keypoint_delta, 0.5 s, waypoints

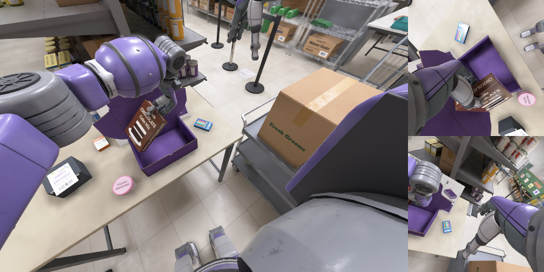R 103 152 410, 0 100 0, -39 0 92, 96, tips 15 -12 123, 21 106 124, 4 106 125, -13 107 122. L -186 370 370, -72 59 -35, -38 -77 -51, 24, tips 14 -21 125, 21 -59 126, 4 -61 126, -12 -60 122. Base. Camera 1409, 0 81 59, 100 0 0

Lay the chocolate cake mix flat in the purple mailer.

R500500499 L502513501500501508487479491t501481495i499515495m499503499r499502499 B500500500
